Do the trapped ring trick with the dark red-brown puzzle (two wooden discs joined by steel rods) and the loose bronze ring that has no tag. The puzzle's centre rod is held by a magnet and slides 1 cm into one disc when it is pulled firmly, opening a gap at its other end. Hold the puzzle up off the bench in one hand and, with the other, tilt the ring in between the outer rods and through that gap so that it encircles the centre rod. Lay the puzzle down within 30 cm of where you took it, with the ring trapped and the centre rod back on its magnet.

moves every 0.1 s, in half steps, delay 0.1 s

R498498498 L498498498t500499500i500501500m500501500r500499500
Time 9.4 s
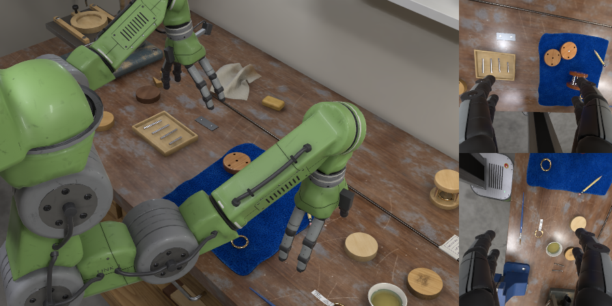C540 R542707437498600509559494580126t518426647i518574647m482574647r482426647e478674402 L483707549515599501572490431126t518574647i518426647m482426647r482574647e420669497

R494492509502490498500 L501502482507500493500t500494500i500506500m500506500r500494500
R490482524505476495500 L504508457517502483500t500488500i500512500m500512500r500488500
R486476533509466492500 L505514438524502475500t500489500i500511500m500511500r500489500
R482474536510464490500 L505516432525502471500t500491500i500510500m500510500r500491500
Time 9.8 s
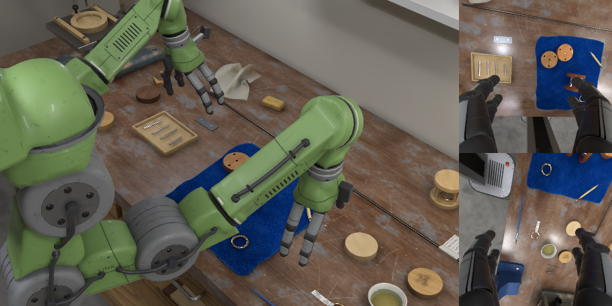C540 R541705441499599511550491586126t518426647i518574647m482574647r482426647e478673402 L484708544522597508571490430113t518564647i518436647m482436647r482564647e417674493

R483474538510464488500 L507522431527502470500t500495500i500504500m500504500r500496500
R485478539508464488500 L508526433527502472500t500501501i500505501m500505501r500495501
R487480541508464490500 L510530435527502472500t500490502i500524501m500524501r500476501
R487484541508464490500 L510532437527504472500t500500499i500501499m500501499r500499499
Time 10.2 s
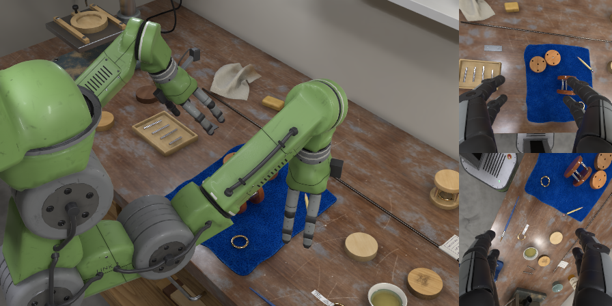C540 R538700449503598518525482595126t518426647i518574647m482574647r482426647e476674404 L486712530541587526568490427100t518559648i518444647m482444647r482557647e404689477

R487486539508464488500 L510536437527502472500t500494500i500507500m500507500r500493500
R487488537508464486500 L508538435527502472500t500504499i500488499m500488499r500511499
R485486537508464486500 L508542433527502472500t500502499i500492499m500492499
R485490537506466487500 L508544435527502472500t500503499
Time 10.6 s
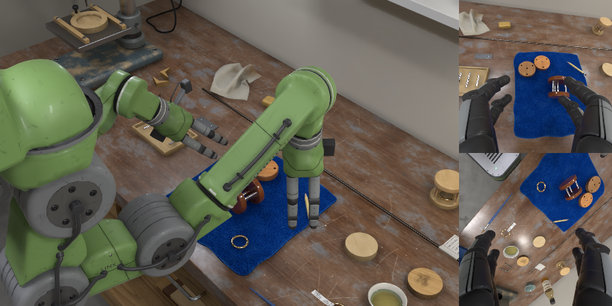C540 R536697458506597524498476597126t518426647i518574647m482574647r482426647e476675406 L489719517557571541565492424092t518556648i518447648m482448648r482552648e388699465

R485492539505466485500 L508548435530500474500r500503499
R487494539507466484500 L510554435530500474500
R487498539507464484500 L512558437530500474500
R487500539505464485500 L512560437530500474500
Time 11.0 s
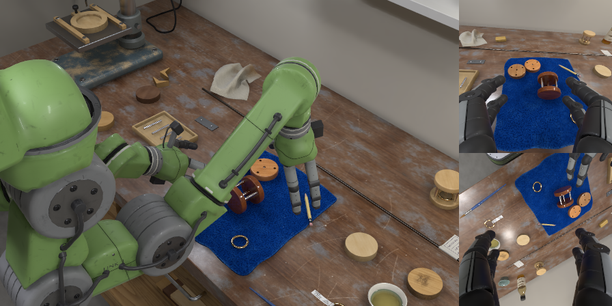C540 R534696466510595530471474592126t518426647i518574647m482574647r482426647e475677408 L491729504568550554564496423099t518557647i518443647m482443647r482557647e373704462

R485500537505466483500 L510558437528502474500
R485502537505468483500 L509554441526502477500
R485504537505466483500 L506538458517500483500
R487506537505466481500 L503516481508500490500
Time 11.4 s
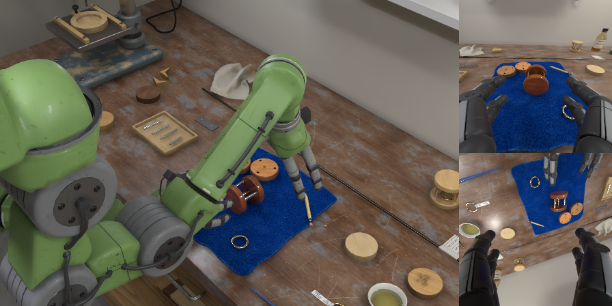C540 R531697475513593535446477581126t518426647i518574647m482574647r482426647e474680410 L493740492575527561563500422099t518557647i518443647m482443647r482557646e371710466

R487508537505466481500 L499502496
R485508537505468481500
R487506529503476485500
hold
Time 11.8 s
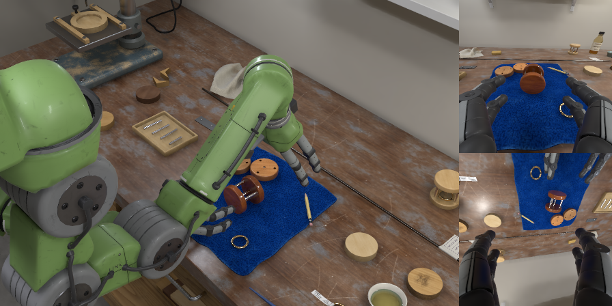C540 R529698483516590541426483565126t518426647i518574647m482574647r482426647e473683411 L494741491575524561563500423099t518557647i518443647m482443647r482557646e372711466

hold
R500500498
hold
hold
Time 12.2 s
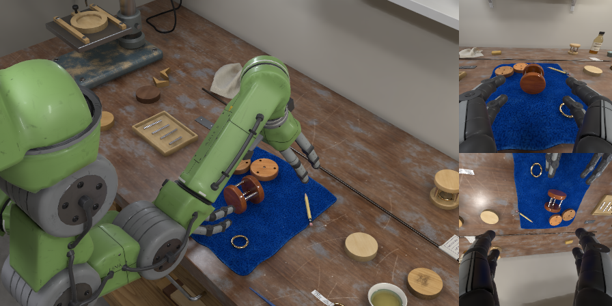C540 R529699484516589542424484563126t518426647i518574647m482574647r482426647e472684412 L494741491575524561563500422099t518557647i518443647m482443647r482557646e372711466

hold
R495498497 L498498498
hold
hold
hold
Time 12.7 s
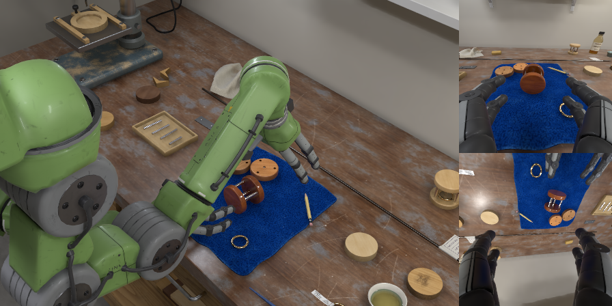C540 R528699484516589542424484563126t518426647i518574647m482574647r482426647e472684411 L494741491575524561563500422099t518557647i518443647m482443647r482557646e372711466

L511514514t500495500i500504500m500504500r500496500
L526530532t500489500i500509500m500509500r500491500
L534538540t500496500i500502500m500502500r500498500
L533534536t500492500i500513501m500513501r500486501
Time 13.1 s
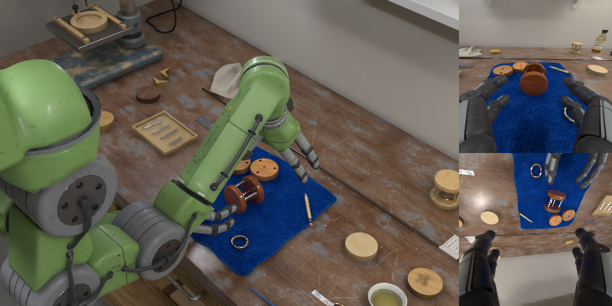C540 R528699484516589542424484563126t518426647i518574647m482574647r482426647e472684411 L497745495575524561563500423086t518550647i518448647m482448647r482552646e375711465

L530526531t500504500i500503500m500503500r500497500
L527518525t500501500i500504500m500504500r500496500
L520512519t500499500i500501500m500501500r500499500
L514508512t500496500i500502500m500502500
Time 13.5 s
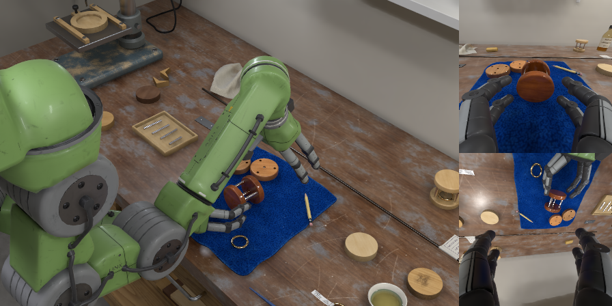C540 R528699484516589542424484563126t518426647i518574647m482574647r482426647e472684411 L504750502575524561563500423081t518551647i518453647m482453647r482546647e382713464

L507504507t500495500r500499500
Lt500487499i500519498m500519498r500481498
Lt500499500i500501500m500501500r500500499
Lt500502500i500496500m500496500r500504500
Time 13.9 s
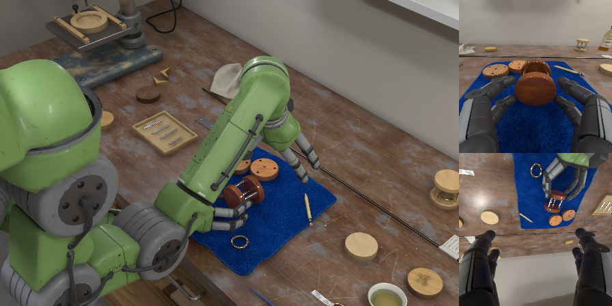C540 R528699484516589542424484563126t518426647i518574647m482574647r482426647e472684411 L506751503575524561563500423061t518540646i518463646m482463646r482538646e385713464

Li500491500m500491500r500508500
Lt500495500i500504500m500504500r500495500
Lt500495500i500505500m500505500r500495500
Lt500495500r500495500
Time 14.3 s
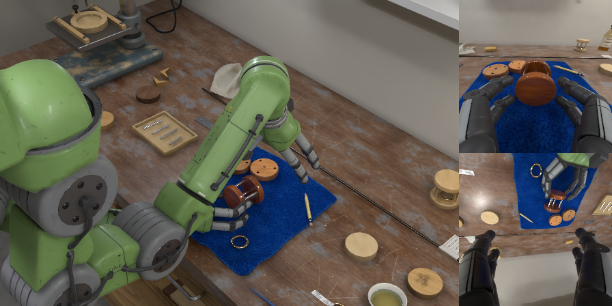C540 R528699484516589542424484563126t518426647i518574647m482574647r482426647e472684411 L506751503575524561563500422067t518541647i518458647m482458647r482541647e385713464

Lt500495500i500505500m500505500r500495500
Lt500495500i500505500m500505500r500495500
Lt500495500i500505500m500501500r500499500
Lt500496499i500506499m500506499r500494499
Lt500482496i500526494m500527494r500474494
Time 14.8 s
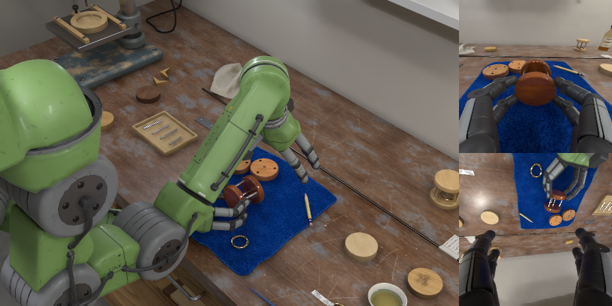C540 R528699484516589542424484563126t518426647i518574647m482574647r482426647e472684411 L506751503575524561563500422057t518536647i518463647m482462647r482538647e385713464

Lt500470490i500543484m500544484r500457484
Lt500465487i500548479m500549479r500451479
hold
Lr500453480
Li500548479
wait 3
L498490498500500498500
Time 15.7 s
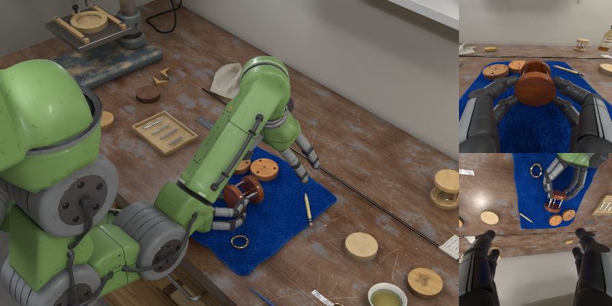C540 R528699484516589542424484563126t518426647i518574647m482574647r482426647e472684411 L506751503575524561563500422053t519534646i518465646m482464646r482535646e385713464

L496466501497502493500
L494452501493502485500
L493456503491502475500
L491472506490502469500
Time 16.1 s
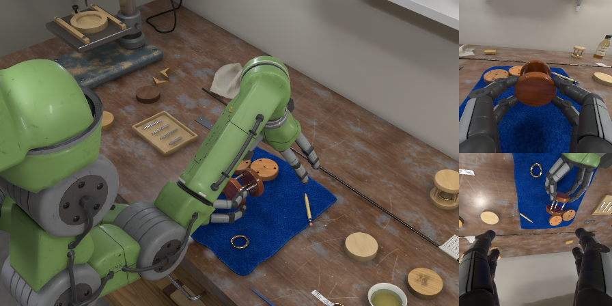C540 R528699484516589542424484563126t518426647i518574647m482574647r482426647e472684411 L505745503577521560562493422053t519534646i518465646m482464646r482535646e382713464

L491478508487502466500
R491502508 L493478505487502466500
R475508529 L491480506488502468500
R458512549502498500500 L491480506488502468500
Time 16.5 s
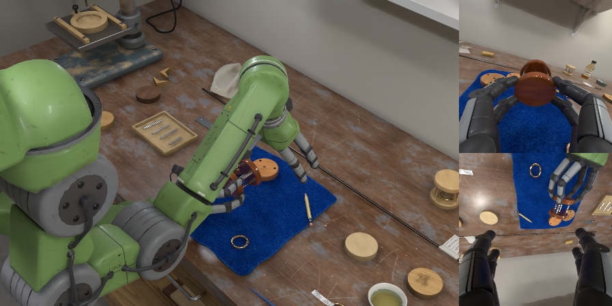C540 R527699485516589542424484563126t518426647i518574647m482574647r482426647e472684412 L504740505582507557557472423053t519534646i518465646m482464646r482535646e379714464

R452514556 L491480506487502466500
R450514556 L491478506487502466500
R452514556 L493478503487504466500
R453516554 L493480503487504466500
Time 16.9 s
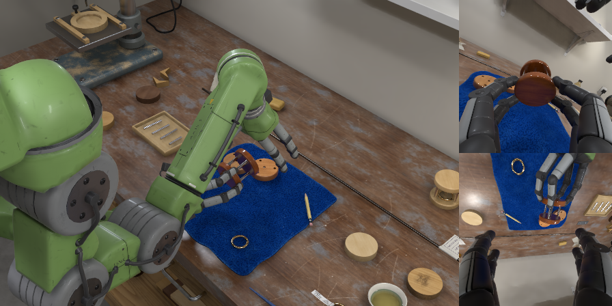C540 R518703497516589542424484562126t518426647i518574647m482574647r482426647e470686416 L502735506583493556546452425053t519534646i518465646m482464646r482535646e378715463

R455522551 L493480505487502466500
R458524545 L493480505486502468500
R464522535 L494478503488504468500
R474514525 L494482501491504471500
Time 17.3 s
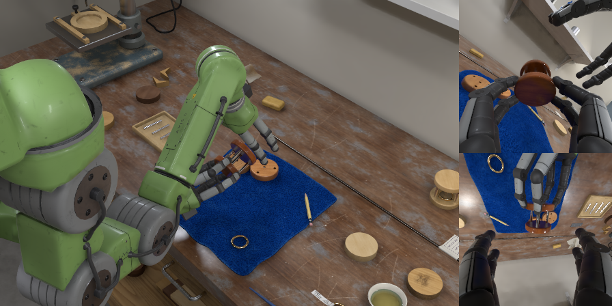C540 R509707507516589542424484562126t518426647i518574647m482574647r482426647e467687420 L501731507581479555532436430053t519534646i518465646m482464646r482535646e379716463

R486508511 L496488499495502483500
hold
hold
hold
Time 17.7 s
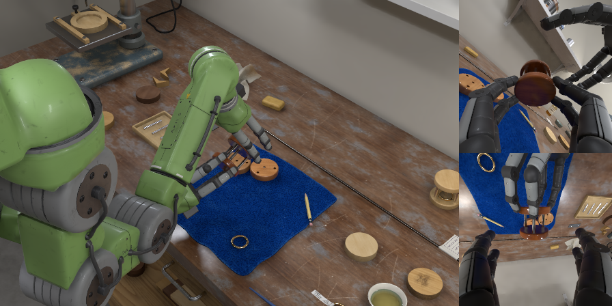C540 R507709510516589542424484562126t518426647i518574647m482574647r482426647e466688422 L501729507579473555524431432053t519534646i518465646m482464646r482535646e381716463

hold
Rt500503500i500498500
Ri500495501 Li501548479m501548479r501453480
Rt500520505i500480505 Li501548479m501548479r501453480
Rt500531507i500480505 Li501548479m501548479r501453480
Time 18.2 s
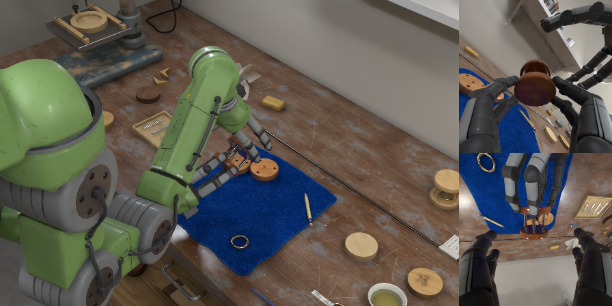C540 R507709510516589543423484562124t518430647i518570648m482574647r482426647e466688422 L501729507579473555524431432053t519534646i518465646m482464646r482535646e381716463

Rt500531505i500480504 Li501548479m501548479r501453480
Rt500527501i500480502 Li501548479m501548479r501453480
Rt500518499i500480501 Li501548479m501548479r501453480
Rt500513498i500480500 Li501548479m501548479r501453480
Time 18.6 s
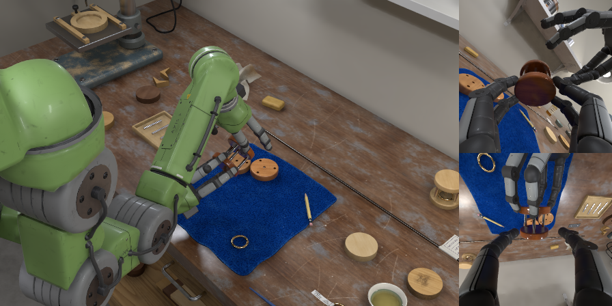C540 R507709510516589543423484562059t518468653i518543653m482574647r482426647e466688422 L501729507579473555524431432053t519534646i518465646m482464646r482535646e381716463

Rt500509497i500482498 Li502548479m502548479r502453480
Rt500507497i500487498 Li502548479m502548479r502453480
Rt500508495i500491497 Li502548479m502548479r502453480
Ri500493497 Li502548479m502548479r502453480
